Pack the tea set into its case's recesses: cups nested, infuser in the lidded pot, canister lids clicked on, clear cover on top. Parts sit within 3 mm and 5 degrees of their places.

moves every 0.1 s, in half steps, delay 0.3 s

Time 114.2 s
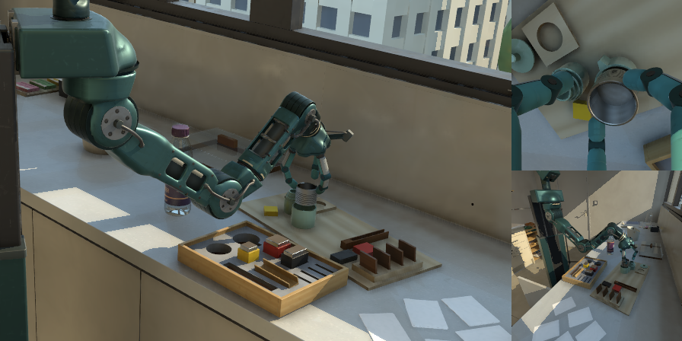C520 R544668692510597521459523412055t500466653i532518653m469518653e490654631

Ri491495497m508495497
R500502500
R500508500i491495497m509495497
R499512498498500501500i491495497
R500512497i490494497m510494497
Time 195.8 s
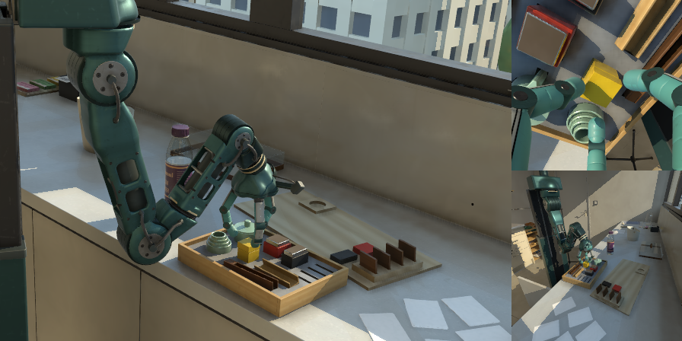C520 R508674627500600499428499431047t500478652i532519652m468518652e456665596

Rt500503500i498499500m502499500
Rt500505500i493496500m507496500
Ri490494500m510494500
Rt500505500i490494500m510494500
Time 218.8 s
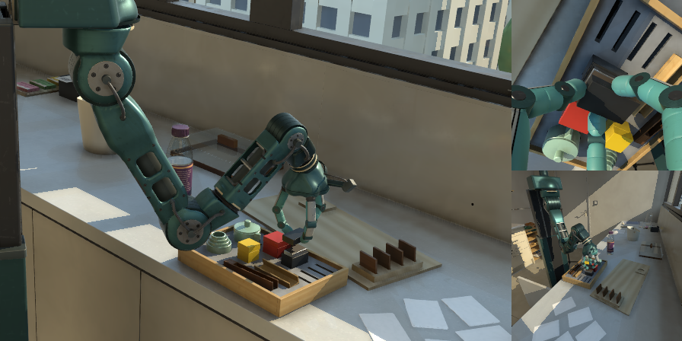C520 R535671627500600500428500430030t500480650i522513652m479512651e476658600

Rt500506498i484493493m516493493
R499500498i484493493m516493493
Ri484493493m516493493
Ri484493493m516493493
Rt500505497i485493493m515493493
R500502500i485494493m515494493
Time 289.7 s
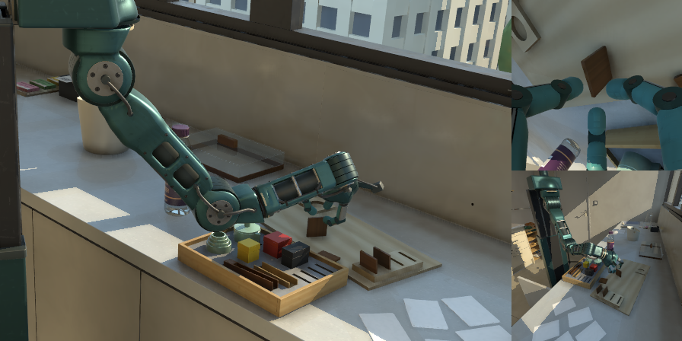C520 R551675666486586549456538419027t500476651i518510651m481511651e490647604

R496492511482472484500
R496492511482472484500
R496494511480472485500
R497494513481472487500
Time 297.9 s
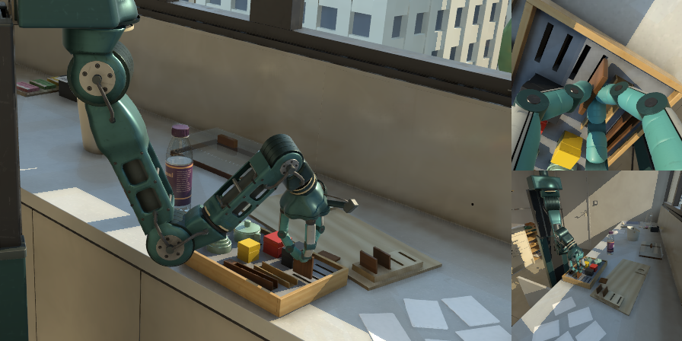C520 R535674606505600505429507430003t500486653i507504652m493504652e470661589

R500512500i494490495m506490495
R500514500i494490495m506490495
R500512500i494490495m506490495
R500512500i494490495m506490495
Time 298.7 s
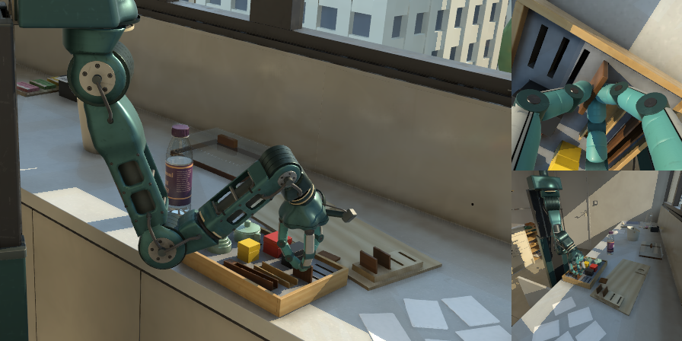C520 R535680606506600505429508430003t500486653i507504652m493504652e466663589

Ri494490495m506490495
Ri494490495m506490495
Ri494490495m506490495
Ri494490495m506490495
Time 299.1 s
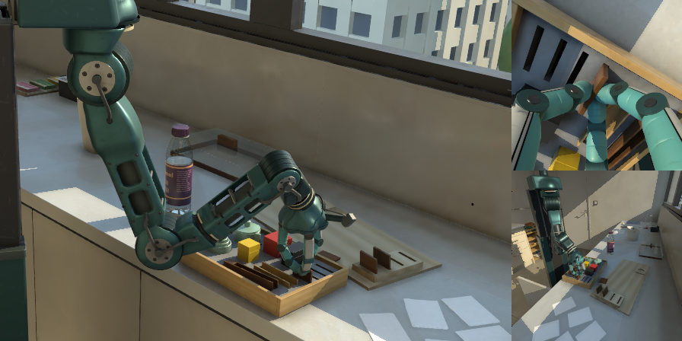C520 R535682606506600505429508430003t500487653i507504652m493504652e465663589

Rt500511495i496494497m504494497
R500502500t500503499i499498499m501498499
Rt500499500i501500500m499500500
Rt500499500i501501500m499501500
Rt500498499i502501500m498501500
Rt500498499i502501500m498501500
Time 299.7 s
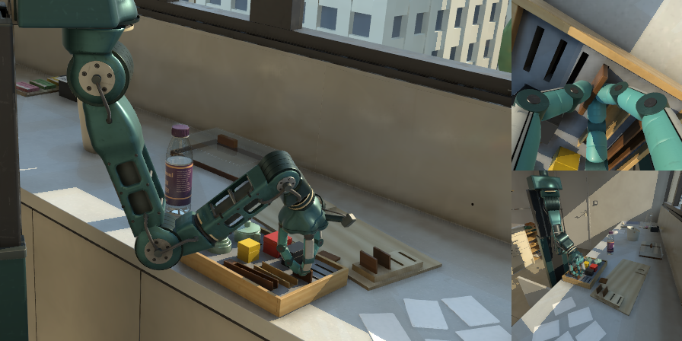C520 R535682606506600505429508430004t500485654i507504652m493504652e465663589

Rt500495499i508504500m492504500
hold
Rt500499500
Rt500502500
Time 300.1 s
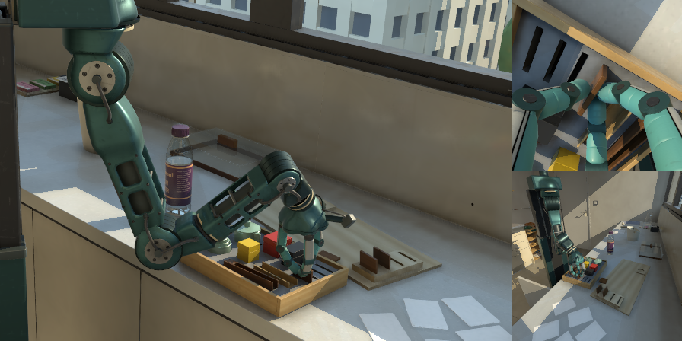C520 R535682606506600505429508430009t500483653i509505652m491505652e465663589

hold
hold
hold
hold
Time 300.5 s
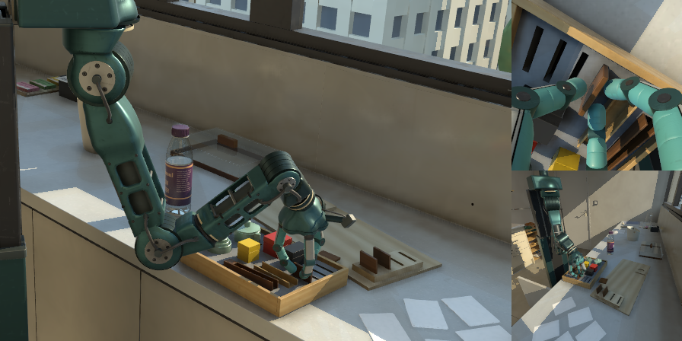C520 R535682606506600505429508430020t500480653i515509652m485509652e465663589

hold
hold
R500498500t500497500i502501500m498501500
Rt500494500i505503500m495503500
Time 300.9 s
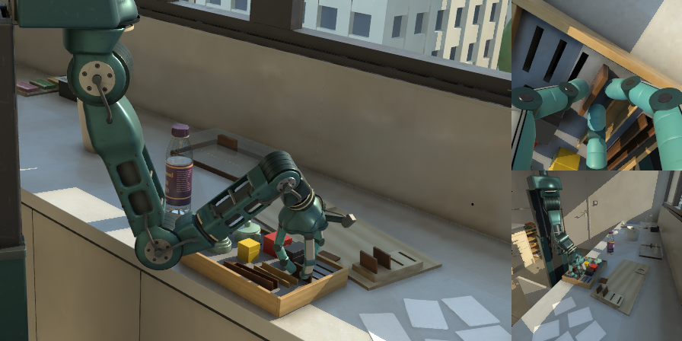C520 R535682606506600505429508430020t500482653i516509652m484509652e465663589

R500496500i505503500m495503500
R500494500
R501476502
R505456503
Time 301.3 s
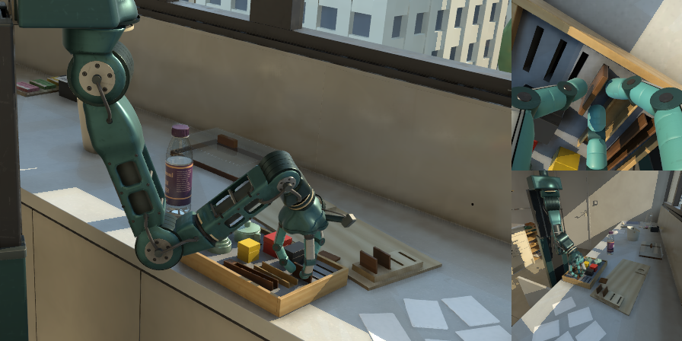C520 R535682606506600505429508430024t500479653i517510652m483510652e465663589

R528450516498502501500
R554458531
R575476545498504504500
R586492549498508504500
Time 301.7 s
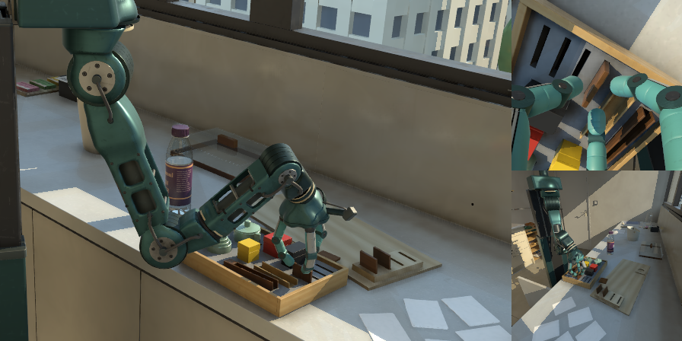C520 R535677607506600505429508430032t500476653i521512652m479512652e468662589

R590500550497508503500
R589502552497508503500
R587502550498510501500
R587502550498510501500
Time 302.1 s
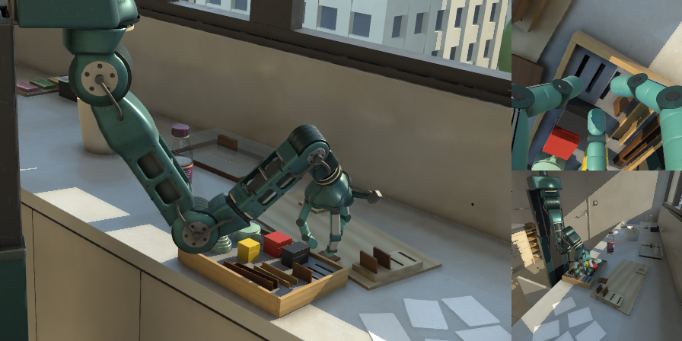C520 R549671615503600504426505433032t500476653i521512652m479512652e483654594

R581502545497508500500
R573502541497508500500
R557502531
R540502524499506498500
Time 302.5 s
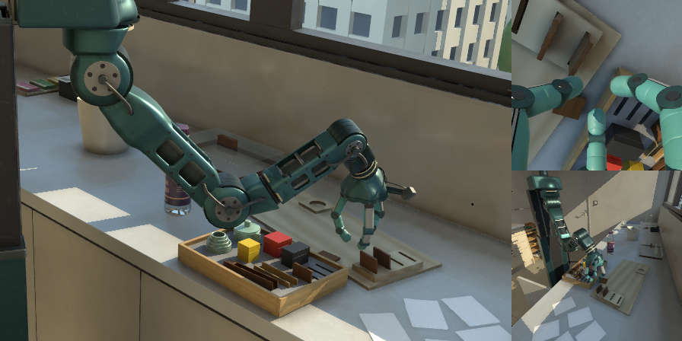C520 R568672625500600501422501438032t500476653i521512652m479512652e496643600

R522502511
hold
hold
hold
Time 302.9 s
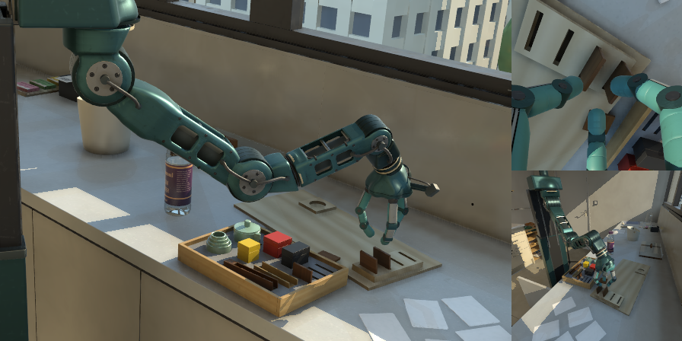C520 R580672632499600500419499441032t500476653i521512652m479512652e505632606

hold
hold
R500518500t500501500i499500500m501500500
R497536500t500505498i495497498m505497498
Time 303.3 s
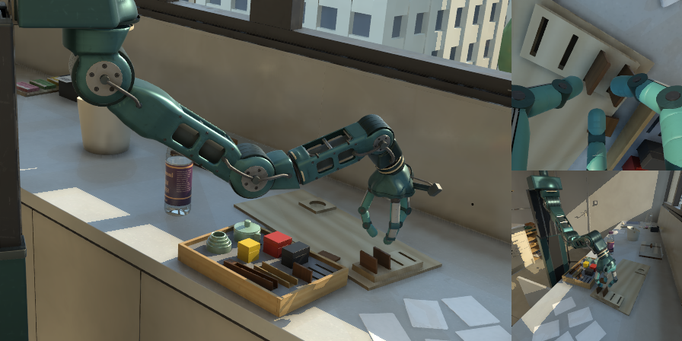C520 R581672633500600499419500442032t500476653i521512652m479512652e505631606

R497542500t500503500i498499500m502499500
R499536498501502502500t500502499i498499499m502499499
R500526500t500505499i494497498m506497498
R500520500t500501500i499500500m500500501
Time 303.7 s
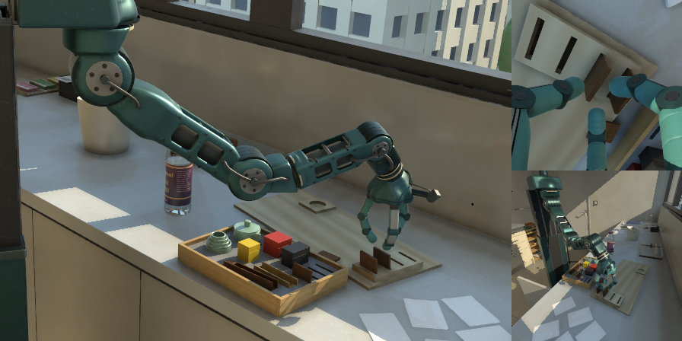C520 R581678632500600499419500442025t500479652i518510651m482510651e504633606

R500510500t500504499i495497499m505497499
Rt500498501i502501502m498501502
Rt500498501
hold
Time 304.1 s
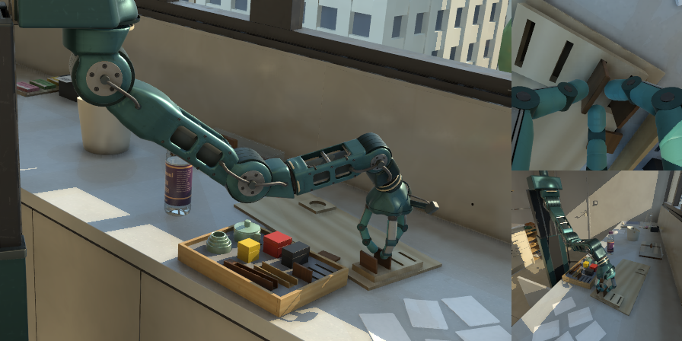C520 R581682632499600500418500443020t500482651i516509651m484509652e503633605

Rt500501501i499499501m502499501
Rt500504500i496498500m504498500
Rt500505500m505497500
Rt500505500i495497500m505497500
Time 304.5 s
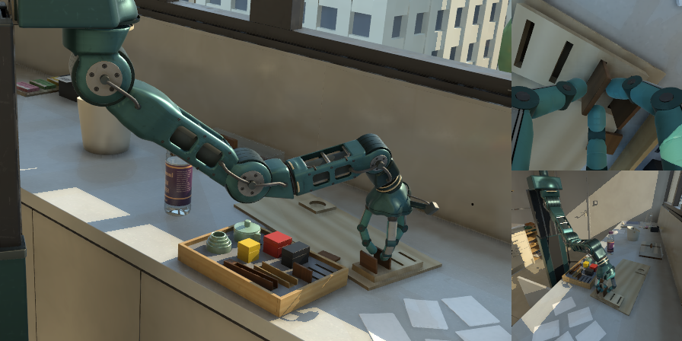C520 R581682632500600500418500443023t500480652i517510653m483510653e503633605

Rt500505500i495497500m505497500
Rt500505500m505497500
Rt500500499i495497500m506497500
Rt500500499i500500499m506496499
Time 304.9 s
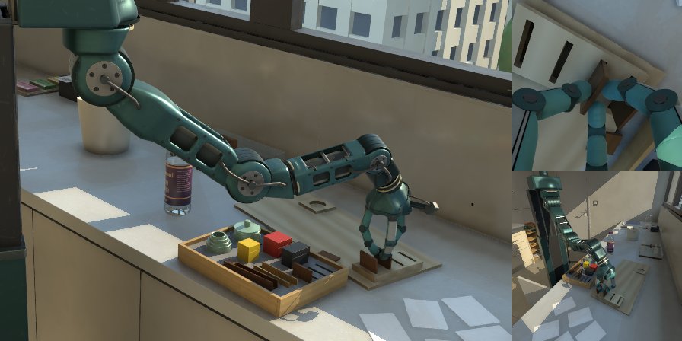C520 R581682632500600500418500443011t500486653i512507653m488507653e503633605

Rt500504498i497498498m504498497
Rt500510496i493496495m507496495
Rt500514494i488493493m510494492
Rt500514493i488492492m512492492
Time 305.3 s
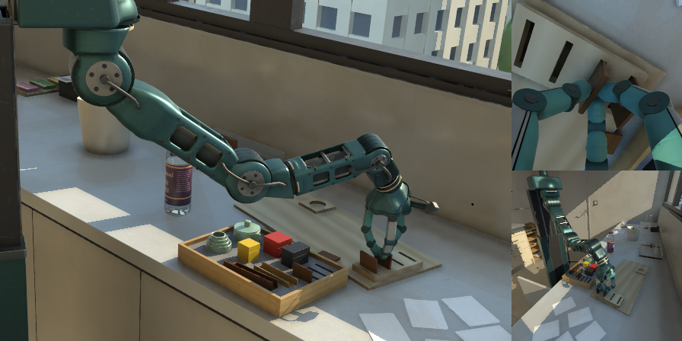C520 R581682632500600500418500443007t500485653i510506652m493504653e503633605

Ri490493494
Rt500513494i491493494m511493493
Ri491493495m510493494
Ri491493495m510493494
